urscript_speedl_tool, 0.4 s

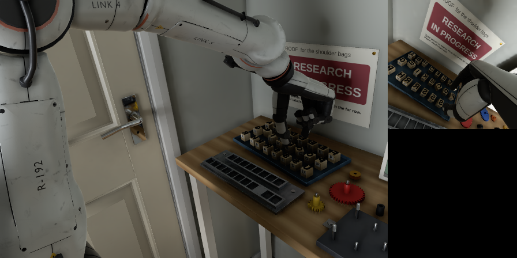R 202 387 661, -1 100 0, 86 1 51, 26, tips 22 33 177, 22 99 178, 9 61 105, -14 57 94, -30 55 84. Camera 494, -7 45 89, 99 15 0

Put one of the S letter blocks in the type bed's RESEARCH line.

speedl(in_tool([0.001, 0.003, 0.039, 0.00, 0.02, 0.02]), a=5)
rq_move(211)
set_thumb([-0.002, 0.000, 0.000])
set_index([-0.002, -0.002, 0.000])
set_middle([0.000, 0.000, 0.000])
set_ring([0.000, 0.003, -0.001])
set_little([0.000, 0.000, 0.000])
